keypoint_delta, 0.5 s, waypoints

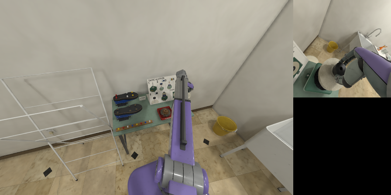R 401 641 745, -1 100 1, 100 1 1, 34, tips 14 20 122, 23 70 123, 6 69 123, -8 28 66, -17 31 57. Base. Camera 881, 0 70 71, 100 0 0

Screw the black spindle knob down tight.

R498502500535500533473500467t504514497i499492498m500494498r500501496l500500501 B500500500
